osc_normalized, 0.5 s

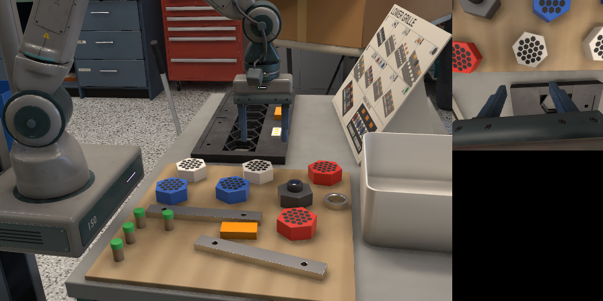R 494 91 907, 0 0 -100, -100 -7 0, 70. Camera 624 -800 1276, -21 89 -41, 98 21 -5

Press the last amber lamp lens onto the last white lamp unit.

[-0.012, -0.729, -0.001, -0.007, 0.010, 0.026, -0.27]
